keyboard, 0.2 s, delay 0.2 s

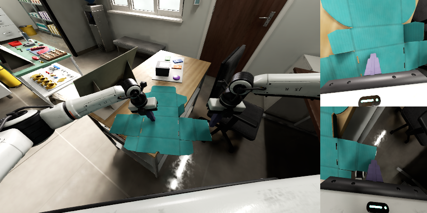R 267 478 286, 0 100 0, 100 0 -6, 0. L -41 515 344, 27 96 11, 96 -26 -8, 0. Base. Head -7 50. Camera 1333, 0 76 65, 100 0 0

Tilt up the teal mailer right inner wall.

L> a2 f2
